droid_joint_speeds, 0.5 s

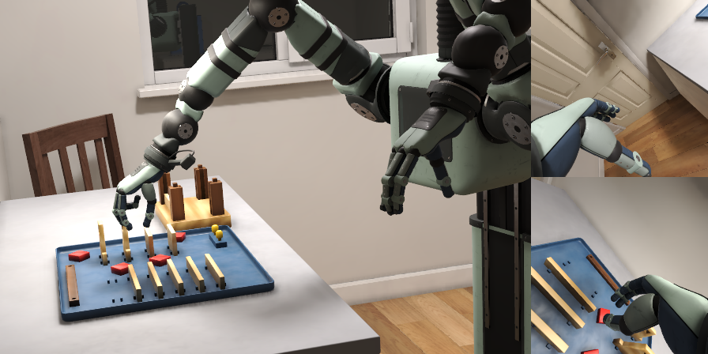R joints 134 -4 -30 105 -22 7 10, 560 -340 111, 2 0 -100, 97 -26 2, 20, tips 13 23 104, 20 56 105, 5 56 105, -8 34 56. L joints 156 -13 -59 121 -56 -12 -14, 437 353 266, 0 0 -100, -100 0 0, 81, tips 13 10 103, 18 -89 104, 3 -89 105, -11 -90 102. Torso joints 683. Base. Camera 1144 1218 554, -48 -85 -22, -86 50 -7

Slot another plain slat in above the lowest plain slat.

[-0.28, -0.19, 0.26, -0.32, 0.29, -0.10, 0.39, 0.75, 0.000, 0.000, 0.000, 0.000, 0.000, 0.000, 0.000, 0.000, 0.000, 0.000, 0.000, 0.000, 0.00, 0.00, 0.00, 0.00, 0.00, 0.00, 0.00, 0.00, 0.000, 0.000, 0.000, 0.000, 0.000, 0.000, 0.000, 0.000, 0.000, 0.000, 0.000, 0.000, 0.000, 0.000, 0.000, 0.000]
